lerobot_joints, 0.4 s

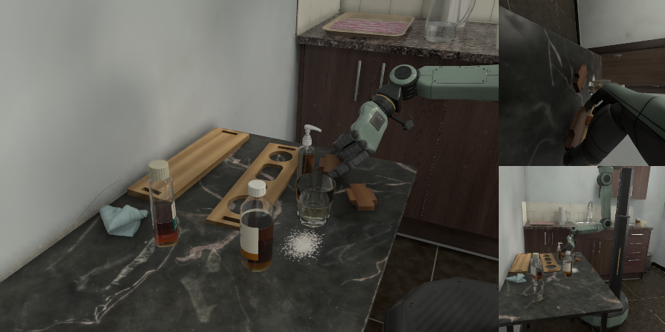R joints -24 -13 96 55 -61 -138, 383 305 30, 57 44 -69, -61 80 0, 61, tips 20 2 149, 20 110 150, 8 54 77, -13 50 69. Torso joints 734. Base. Camera -206 1116 548, 66 -59 -47, -67 -74 0
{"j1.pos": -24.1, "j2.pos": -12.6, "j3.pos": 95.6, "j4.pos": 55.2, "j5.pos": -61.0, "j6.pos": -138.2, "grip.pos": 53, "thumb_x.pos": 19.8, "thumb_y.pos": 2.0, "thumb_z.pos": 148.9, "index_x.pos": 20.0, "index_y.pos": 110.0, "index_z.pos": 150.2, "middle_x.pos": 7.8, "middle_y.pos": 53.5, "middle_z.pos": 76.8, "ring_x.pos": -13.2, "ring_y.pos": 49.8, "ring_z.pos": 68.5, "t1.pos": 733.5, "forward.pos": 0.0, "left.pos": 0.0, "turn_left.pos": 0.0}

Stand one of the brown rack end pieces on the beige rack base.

{"j1.pos": -16.6, "j2.pos": -8.1, "j3.pos": 103.9, "j4.pos": 52.1, "j5.pos": -76.8, "j6.pos": -128.9, "grip.pos": 39, "thumb_x.pos": 21.7, "thumb_y.pos": 42.6, "thumb_z.pos": 145.0, "index_x.pos": 23.0, "index_y.pos": 70.2, "index_z.pos": 146.3, "middle_x.pos": 7.8, "middle_y.pos": 53.8, "middle_z.pos": 75.4, "ring_x.pos": -13.9, "ring_y.pos": 51.4, "ring_z.pos": 66.9, "t1.pos": 733.6, "forward.pos": 0.0, "left.pos": 0.0, "turn_left.pos": 0.0}
